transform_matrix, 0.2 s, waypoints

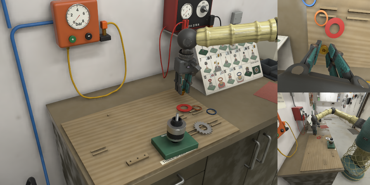R 732 -480 76, 0 -1 -100, 54 84 0, 25. Camera 251 450 654, 53 -68 -51, -78 -62 1
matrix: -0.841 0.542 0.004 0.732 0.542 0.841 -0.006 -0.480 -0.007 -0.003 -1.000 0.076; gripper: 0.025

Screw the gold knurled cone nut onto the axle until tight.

matrix: -0.917 0.399 -0.005 0.710 0.399 0.917 -0.003 -0.442 0.003 -0.005 -1.000 0.101; gripper: 0.001
